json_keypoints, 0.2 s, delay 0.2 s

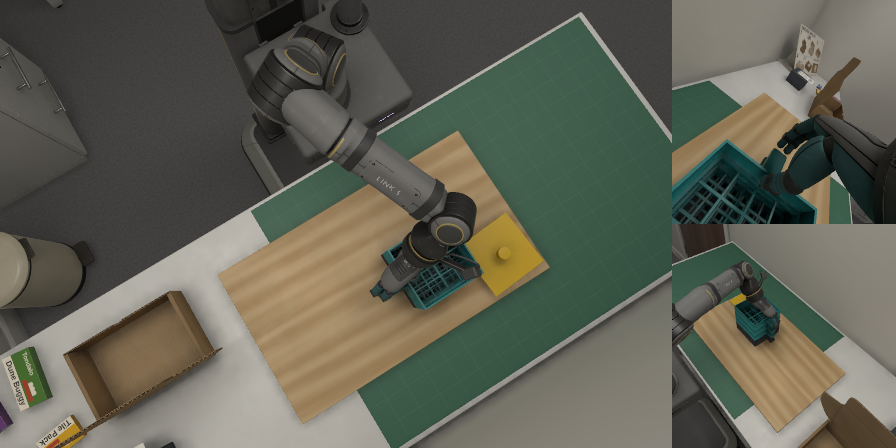R 510 -92 155, 20 2 -98, 1 -100 -2, 41, tips 13 11 105, 18 64 106, 4 65 106. Base. Camera 461 -194 1045, -12 7 -99, 52 85 0
{"arm": {"points": [486.1, -94.4, 272.7, 509.7, -61.5, 155.7, 510.4, -122.6, 154.6], "thumb": [13.3, 10.6, 104.7], "index": [17.7, 64.1, 105.6], "middle": [3.6, 64.5, 105.8]}, "base": [0.0, 0.0, 0.000]}

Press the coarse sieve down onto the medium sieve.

{"arm": {"points": [514.6, -48.3, 305.8, 520.2, -7.8, 187.6, 541.8, -75.0, 186.7], "thumb": [13.3, 7.4, 104.7], "index": [17.7, 70.4, 105.5], "middle": [3.7, 70.6, 105.8]}}
